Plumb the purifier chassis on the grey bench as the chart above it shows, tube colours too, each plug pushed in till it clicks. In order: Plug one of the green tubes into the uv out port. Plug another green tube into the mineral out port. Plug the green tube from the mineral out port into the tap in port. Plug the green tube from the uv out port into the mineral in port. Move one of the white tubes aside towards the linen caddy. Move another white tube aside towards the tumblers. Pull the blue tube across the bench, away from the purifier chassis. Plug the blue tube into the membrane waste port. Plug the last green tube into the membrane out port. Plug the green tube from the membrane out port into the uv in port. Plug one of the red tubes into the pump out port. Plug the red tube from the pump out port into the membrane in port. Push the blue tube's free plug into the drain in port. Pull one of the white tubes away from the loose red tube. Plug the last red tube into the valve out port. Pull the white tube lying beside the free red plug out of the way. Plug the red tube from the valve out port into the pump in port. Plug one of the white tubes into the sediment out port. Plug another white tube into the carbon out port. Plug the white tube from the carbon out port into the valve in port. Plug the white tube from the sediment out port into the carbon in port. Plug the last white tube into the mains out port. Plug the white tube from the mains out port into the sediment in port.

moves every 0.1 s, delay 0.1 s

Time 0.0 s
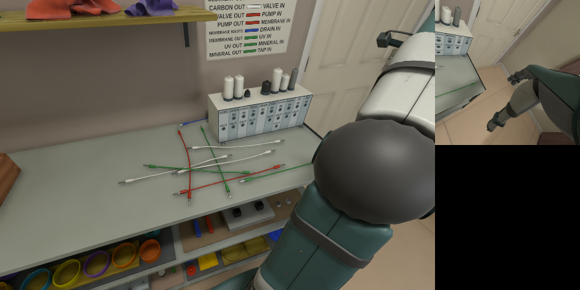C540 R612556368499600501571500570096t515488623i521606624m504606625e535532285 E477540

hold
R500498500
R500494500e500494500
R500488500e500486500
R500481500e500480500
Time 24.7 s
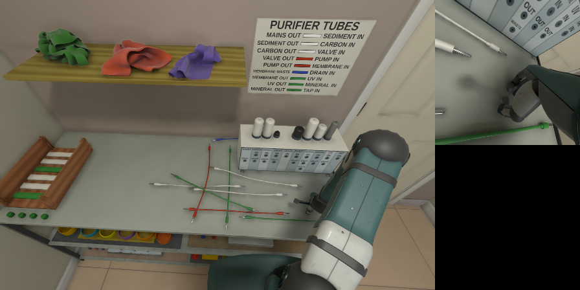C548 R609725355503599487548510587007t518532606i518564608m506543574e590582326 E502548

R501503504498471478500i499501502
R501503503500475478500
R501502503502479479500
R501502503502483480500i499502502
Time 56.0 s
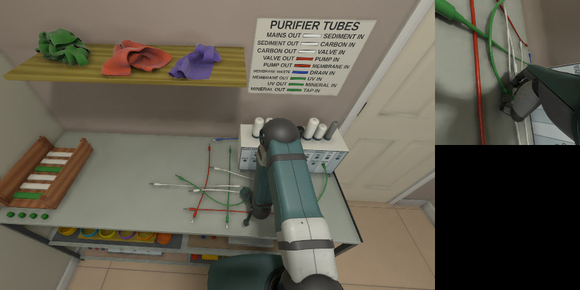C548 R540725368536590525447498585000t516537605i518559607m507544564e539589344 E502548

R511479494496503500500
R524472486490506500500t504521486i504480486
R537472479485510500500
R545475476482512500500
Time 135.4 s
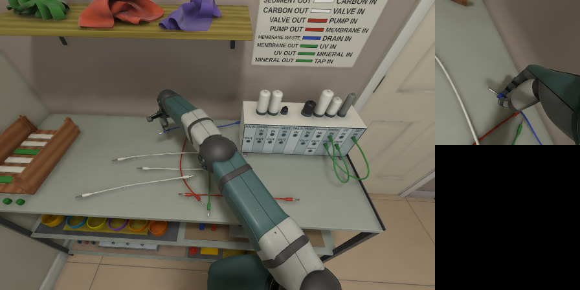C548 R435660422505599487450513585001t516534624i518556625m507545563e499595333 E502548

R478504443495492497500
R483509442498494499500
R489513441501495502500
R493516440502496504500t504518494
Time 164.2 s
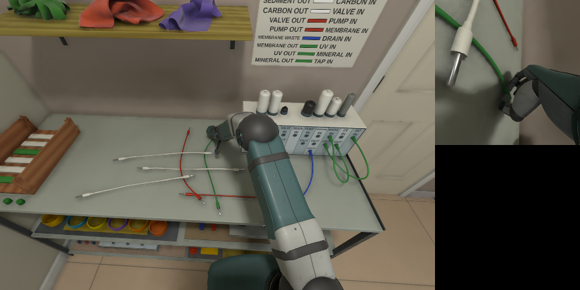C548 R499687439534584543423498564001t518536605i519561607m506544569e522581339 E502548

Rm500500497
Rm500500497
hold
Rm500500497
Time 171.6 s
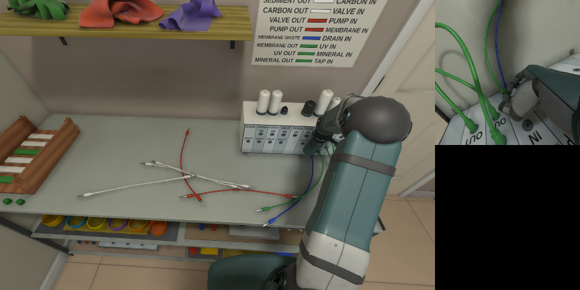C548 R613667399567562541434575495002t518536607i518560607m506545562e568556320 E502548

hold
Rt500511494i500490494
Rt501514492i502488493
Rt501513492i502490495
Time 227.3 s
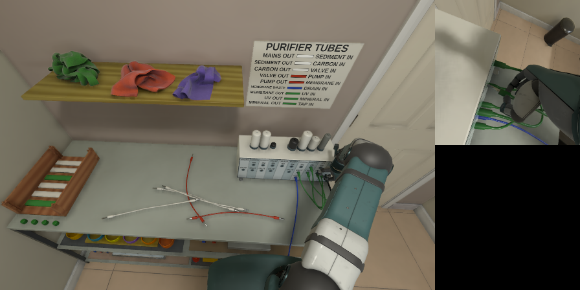C548 R632714394453581536575558469001t515535606i518557608m507546563e593597329 E502548

R501499503t506523486i505478484
R500497499
R500495494
R500496493
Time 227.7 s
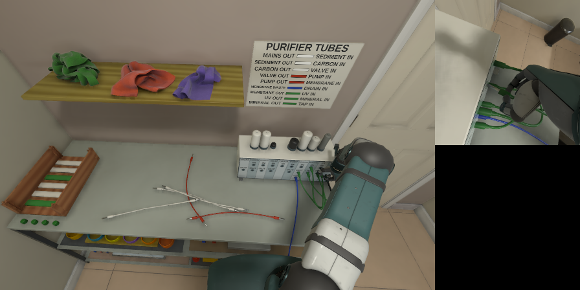C548 R632713393453581536576558469001t516536606i519557608m507546563e593596328 E502548

R500498495t503519488i504481487
Rt503515491i503484490m500500498
Rt502511494i502488493
Rm500500499
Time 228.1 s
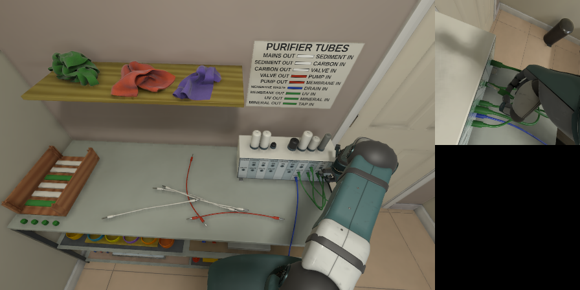C548 R632713392453581536576558469001t517535606i519557608m507546562e593594328 E502548

Rm500500501
hold
Ri496490494
hold
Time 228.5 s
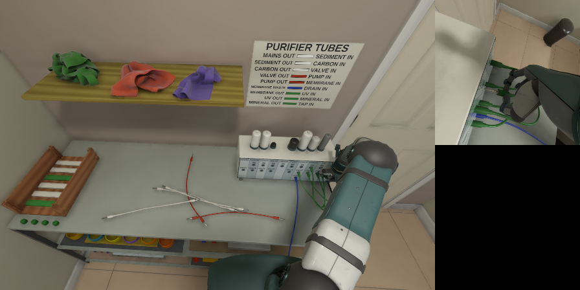C548 R632713392453581536576558469000t516535606i525555608m507546562e593594328 E502548

hold
hold
hold
hold
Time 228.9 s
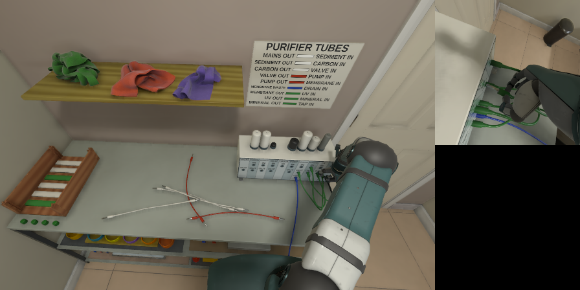C548 R632713392453581536576558469001t516535606i520556609m507546562e593594328 E502548

hold
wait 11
R499501500
R499502501
R500502502
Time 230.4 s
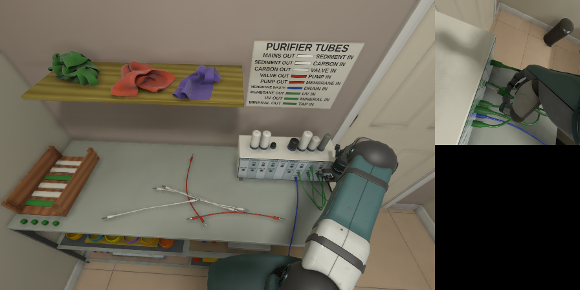C548 R632713392453581536576558469001t516535606i520556609m507546562e593594328 E502548

R500501503
R500500504
R500500505500499500500
R501500505
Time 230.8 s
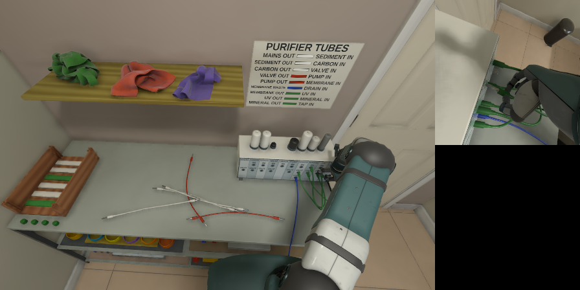C548 R632713393453581536576558470001t516535606i520556609m507546562e593595328 E502548

R502501504
Rt502514493i501486491
R501500501t502512494i501488493
hold
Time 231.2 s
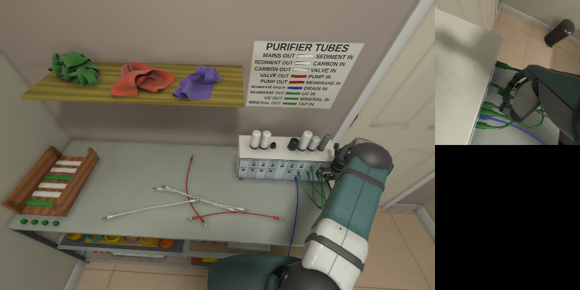C548 R632714394452581535576558470001t516535606i520556609m507546562e593597329 E502548

hold
R504500503503492496500
R507499506504487494500
R507499510501493498500
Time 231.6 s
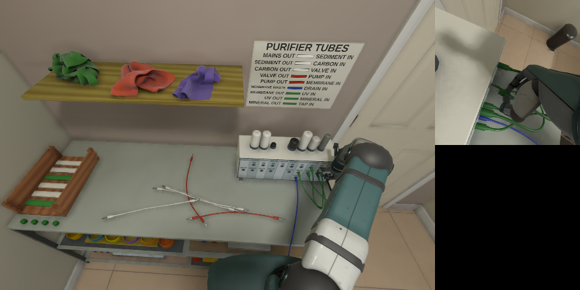C548 R633714395453581534580556477001t516535606i518556609m507546562e593597329 E502548

R505499513496503504500t503514493i503486492
R503499512496505504500t504516491i503484490
R502500509498503502500t505519489i504483488
Rt506521487i505481486
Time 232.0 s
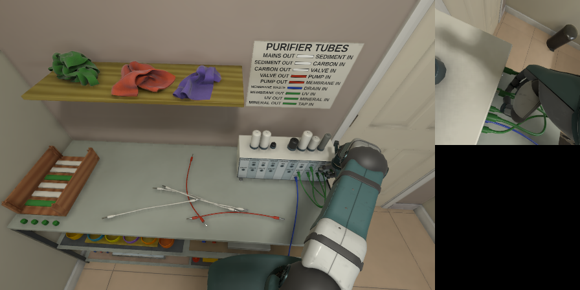C548 R634713398451581532577558473001t514535606i518556609m507546562e594601330 E502548

Rt506523485i505479484
R502500506
Ri505478484
Ri505479484m500499501
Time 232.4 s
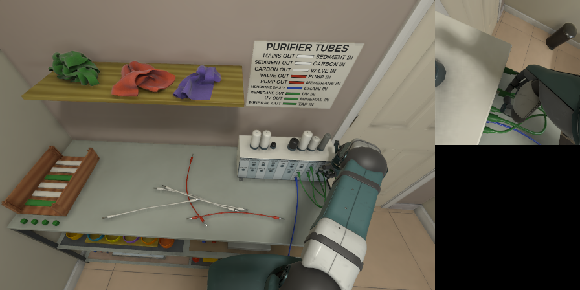C548 R635713398451581533577558472001t514535606i518556609m507546562e594602330 E502548

R501500503t506517490i504485489m500499503
R501500501t505504497i501498496m500498507
R501500501t504495501i499508499m500499506
Rt503493502i499509500m500499509
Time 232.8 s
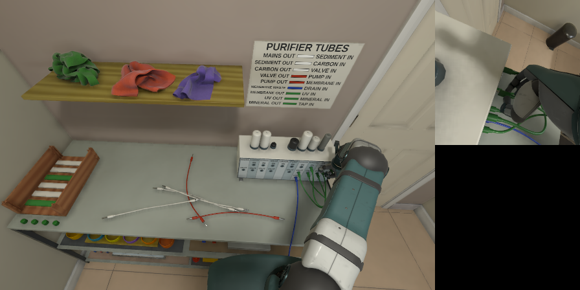C548 R634713398451581533577558473001t515535606i518557608m507544567e594601329 E502548

R502499502t503493502i499509500
R502498501500499500500t501497499i499508500
R502499497504501497500t500500499i499507500
R502499492509504494500
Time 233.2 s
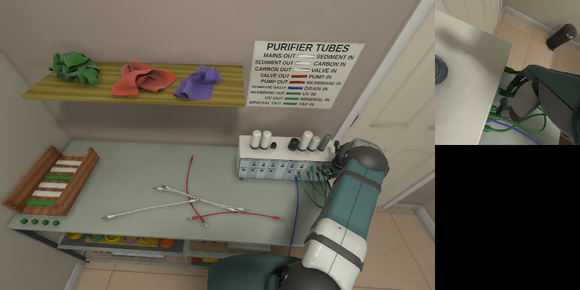C548 R634713398452581533577557473010t518528607i518564607m507543574e594600329 E502548

R503499488511505493500i499506501
R503499487510505493500i500503501
R501500491507504496500t500503499i500498500m500500499
R497502497t500502499i500497500m499500500
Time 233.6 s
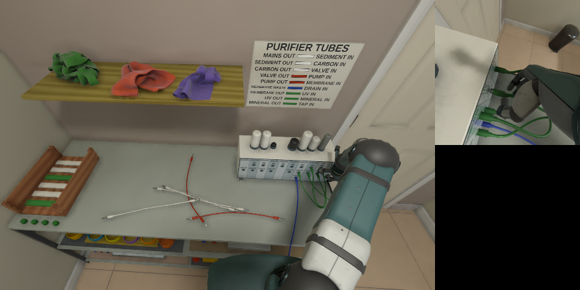C548 R635713395462579547581553476011t518529607i518566608m507543574e593592327 E502548

R497502500t500505498i500497499m500500499
Rt500499500i500500501m500500501
Rt500502499i500497499m500500499
Rt500501501i500496501m500500501
R499501501t500503501i501495500
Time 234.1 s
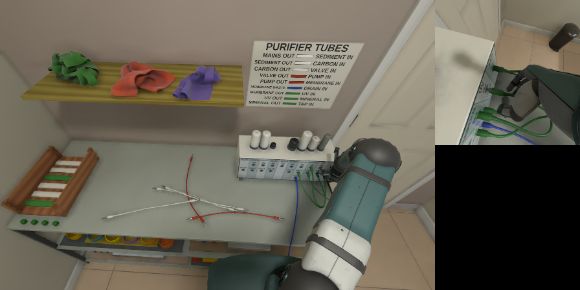C548 R634714394463579549581553476007t518531606i518563608m506543574e593591327 E502548

Rt500503501i500496501
Rt500503500i501495500
R500500500t500503500i501495500
Ri501495500
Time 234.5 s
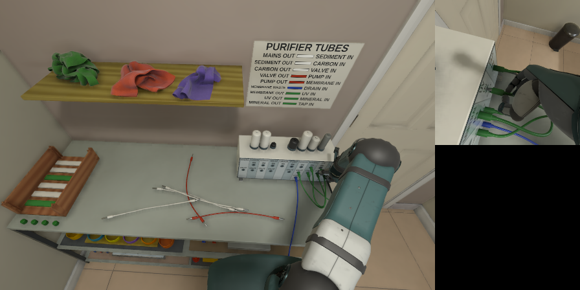C548 R634714394463579549581553476001t518535607i518558608m506543574e593591327 E502548

Rt500501499i500496498
Rt501511493i502488492m500500498
Rt502520487i504481486m500500497
Rt503522485i505479484m500500497
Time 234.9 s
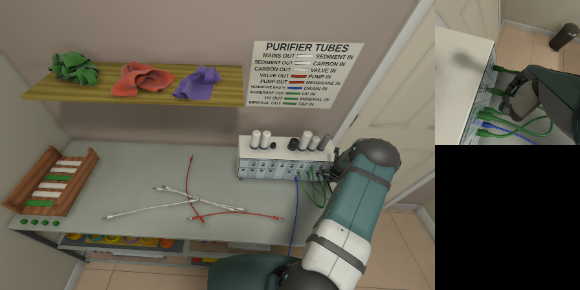C548 R634714394463579549581553476000t518536606i519555608m506543574e593591327 E502548

Rt503521486i504480485m500500497
Rt503521486m500500497
Rm500500497
Rt503521486m500500497
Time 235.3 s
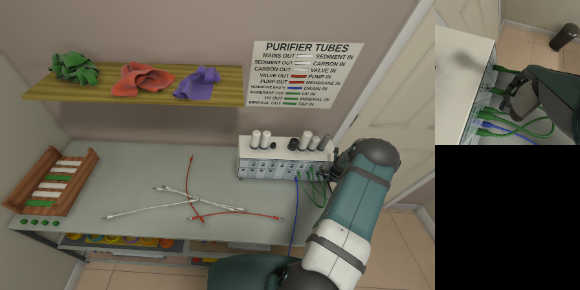C548 R634714394463579549581553476000t517537606i519554607m507543569e593591327 E502548

hold
R501499503i505479485m500500497
R501499505
R502499508500500500500m500500497
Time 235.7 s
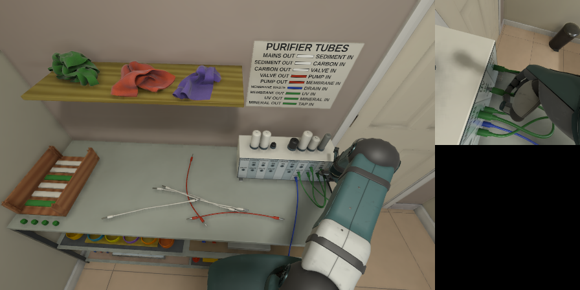C548 R634714395462579549581553476000t517537606i519554607m507543566e593591327 E502548

R502499510
R502498511
R502499512m500501499
R503499514
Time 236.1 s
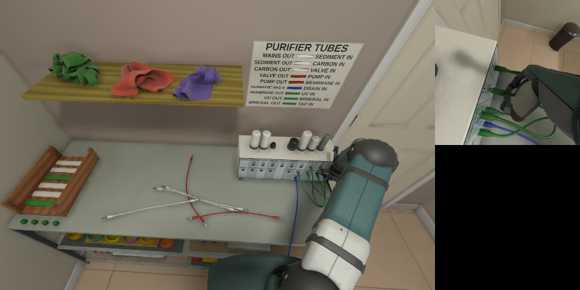C548 R634714396462579549581554476000t516538605i519554607m507543564e593592329 E502548

R501499516500499500500
R501498513
R502497511
R501498512
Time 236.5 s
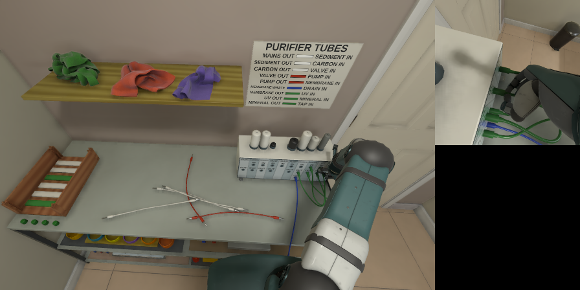C548 R634714399462579548580554475000t516538605i519554608m507544563e592594330 E502548

hold
hold
R501498506t505518489i505481487
R500498502501500499500t503508497i502492494m500500504
R501498500t502496501i499506499m500499509
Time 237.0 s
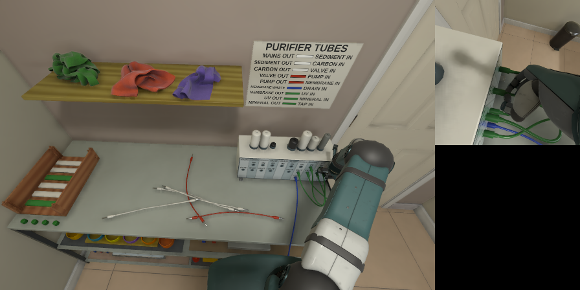C548 R634714399462579549580554475000t516538605i519554608m507544563e592594329 E502548

R501496500500500500500t502491502i499510500m500500508
R503489496t502489502i498511500m500500506
R505482489t502490501i499509500
R498478479500493496500t500497500m500500502
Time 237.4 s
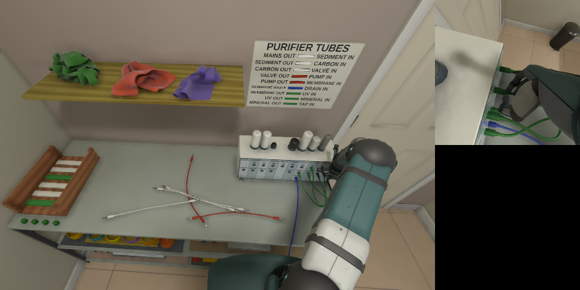C548 R634712397462579549580554475007t517531606i518562607m507544572e592592327 E502548

R486479473500483493500i499505500
R473488471499476490500i499500500
R466497473498473489500t500501500i500497500
R463502474498471488500
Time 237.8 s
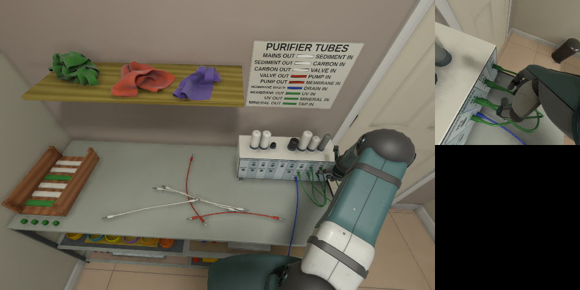C548 R629705388461582541588546492013t517528607i517569607m507544574e590579324 E502548

R463502473498471487500
R464502473497471487500
R464503474497471487500
R464506475497471486500
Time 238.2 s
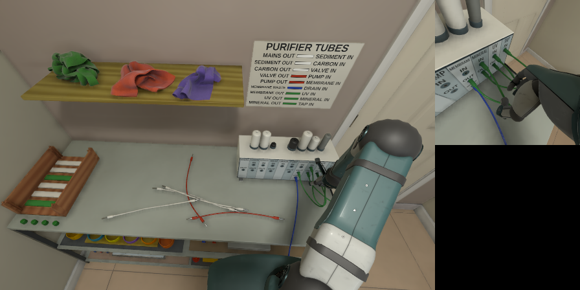C548 R614706375464590523591529529011t518529607i517565607m507544574e586571322 E502548

R464510475497472486500
R465518476497473486500
R466527477498474486500
R467533478498475486500
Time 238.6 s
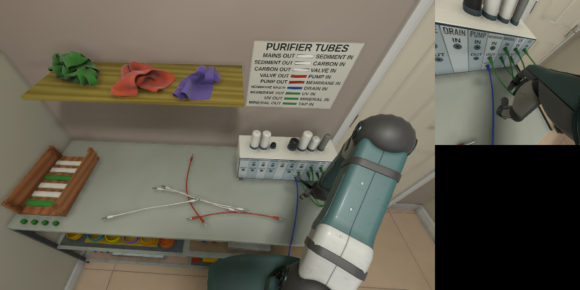C548 R600710364478597506576513563011t518529607i517565607m507544574e582570324 E502548

R468535478497475487500
R468536478497475486500
R470535479498476486500
R472533480499478487500
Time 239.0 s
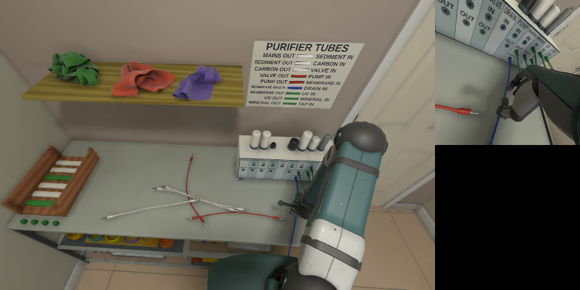C548 R588725354497600498550503587011t518529607i517565607m507544574e581583332 E502548

R476528483499481489500
R482521488499485492500
R487514492499490494500
R493508495500495497500
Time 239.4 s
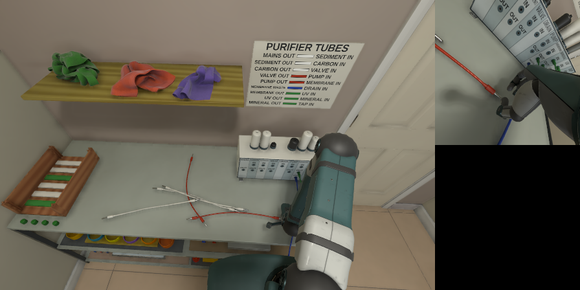C548 R579736347514599498524499597011t518529607i517565607m507544574e577598339 E502548

R496503498500498499500
hold
hold
R500500500500500500500
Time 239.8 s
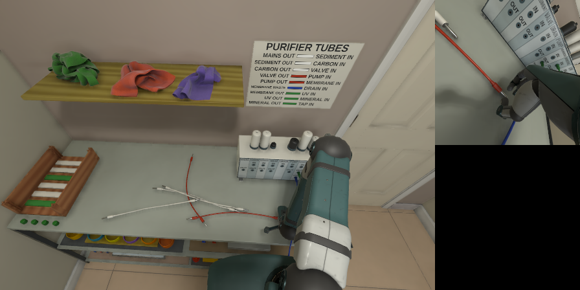C548 R577738345517598498519498598011t518529607i517565607m507544574e576602340 E502548

hold
R500501501
R497505506500498500500
R493510511500497500500
R493513513500496500500
R493514510500497500500
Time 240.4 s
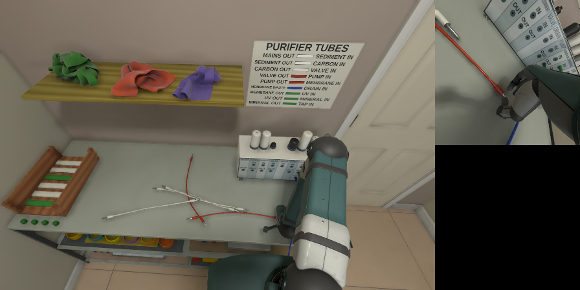C548 R576741348517598499516498599011t518529607i517565607m507544574e574603341 E502548

R496513506
R498510503t500503500i501495500
R499505501
Rt500503500
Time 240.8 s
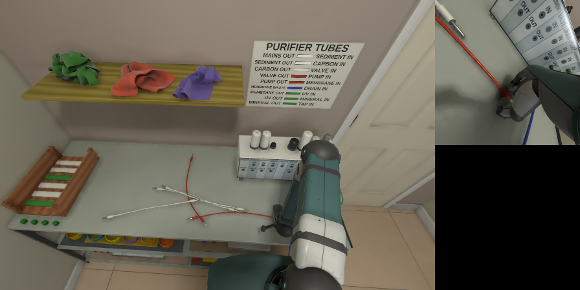C548 R574746351517598499514498599010t518529607i518565607m507544574e572608342 E502548

Rt500500499
R500500500t500504498i500495498m500500499
Rt500499499i500499499m500500501
R501500501500498498500t500504498i500495498m500500498
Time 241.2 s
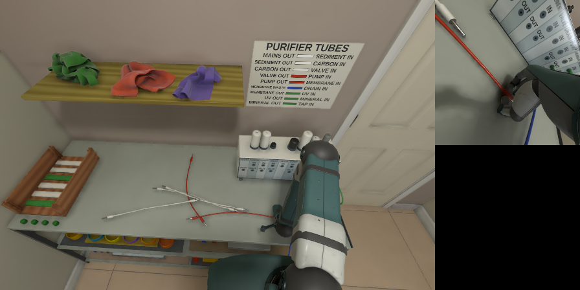C548 R574746351517598499514498599004t518532606i518560607m507544574e572609342 E502548

R504500509500487490500m500500497
R506500518500477481500t500502499i500498499m500500498
R508500522501473476500t500499500i500501500m500500501
R508500521503476476500t500498501m500500502
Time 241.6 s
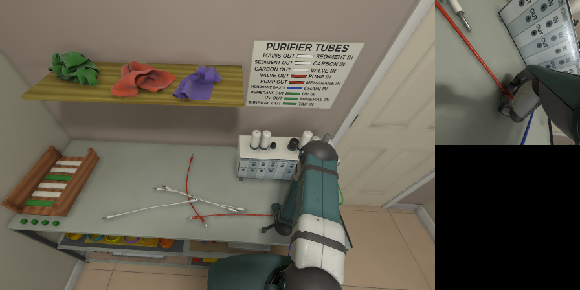C548 R576746355531595503496498600002t518534605i518558606m507544571e571609343 E502548

R505499513503486485500i500501500m500500502
R502500505t500503500i500498500
R500501501t501512496i501491496m500500499
R500503500500500500500t502518491i503485492m500500497
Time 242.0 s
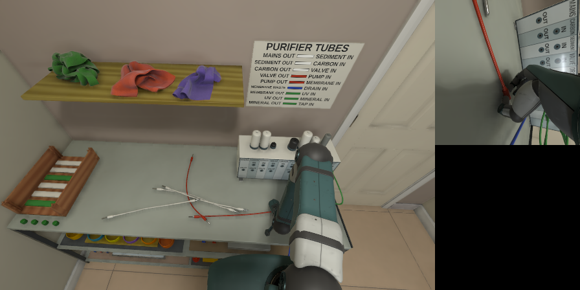C548 R579746361549586515474498596004t518532606i518559607m507544573e570613343 E502548

Rt502515492i503487492
Rt502516491i503485491m500500497
Rt503518490i504483490m500500497
Rt503520488i504482488m500500497
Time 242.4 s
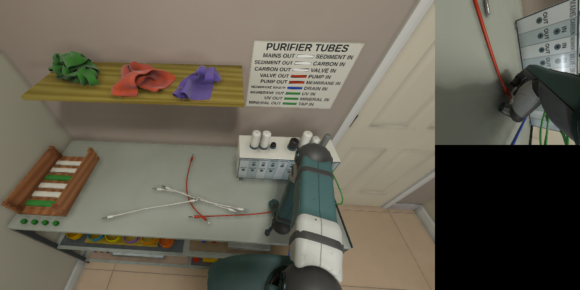C548 R579746361549586515473498596001t517535605i518558607m507544570e569613343 E502548

Ri504482488m500500497
Rm500500497
Rm500500497
hold
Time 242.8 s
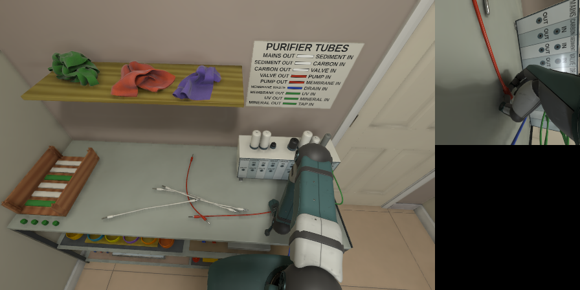C548 R579746361549586515473498596000t517536605i519558606m507544566e569613343 E502548

R501500499t503518489m500501498
R501491500
R503479503499500499500
R511470514497498497500
R520469526494495494500
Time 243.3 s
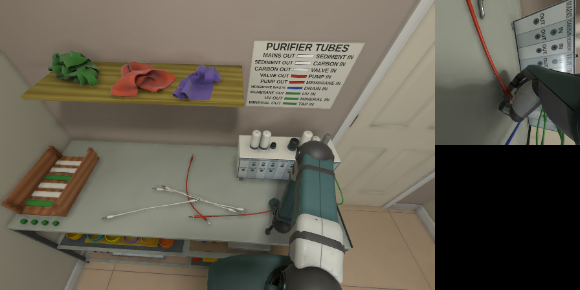C548 R579742361549586515473499596000t518536605i518558607m507545564e569608343 E502548

R523473531488489490500
R522479530484483487500
R518485526482478486500
R515489522482476486500
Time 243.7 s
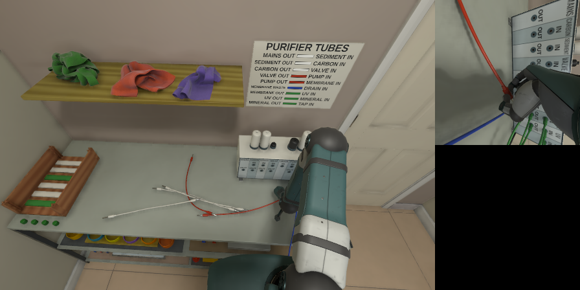C548 R588731373558580511460517590000t518536605i518558607m507545564e570593340 E502548

R512492519482475487500
R511493516482474488500
R510494514482473489500
R509496513482472490500
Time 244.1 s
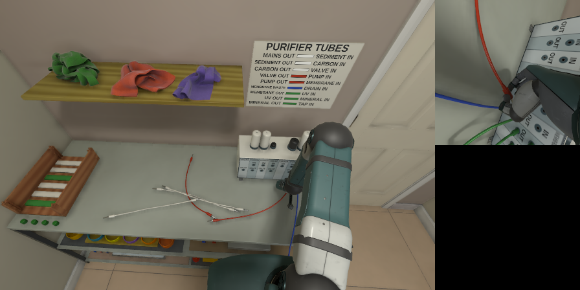C548 R594727381569571514438548562000t518536605i518558607m507545564e570588339 E502548

R508497512483471492500
R508498511484471493500
R507499512486474495500
R506501514488478497500
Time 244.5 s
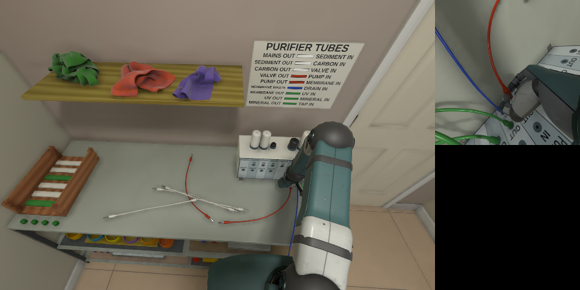C548 R597725387569567526428567520000t518536605i518558607m507545564e570588339 E502548

R504503517493486498500
R503504517497493499500
R501503511
R500501505
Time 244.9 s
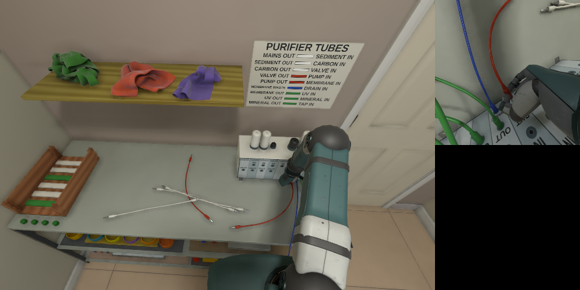C548 R599726394565569534429570495000t518536605i518558607m507545564e570592340 E502548

R500500501
Rt502517490i504481487m500500499
hold
hold
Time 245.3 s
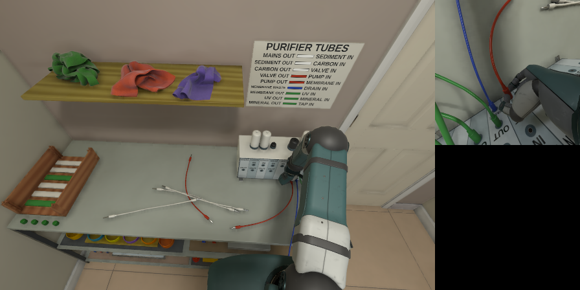C548 R599726395564569534429570495000t518536605i519558607m507545563e570593340 E502548

hold
hold
hold
hold
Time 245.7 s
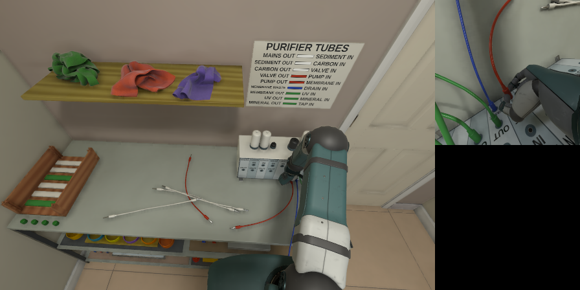C548 R599726395565569534429570495000t518536605i519558607m507545563e570593340 E502548

hold
R501500504
R502500507
R502500506
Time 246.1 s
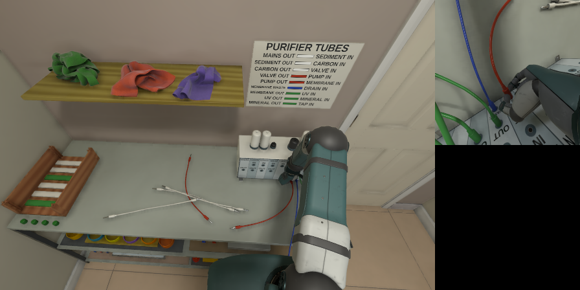C548 R599726396565569534428570495000t518536605i519558607m507545563e570594340 E502548

R501500504
R500499504500499500500
R500499505
R500500505
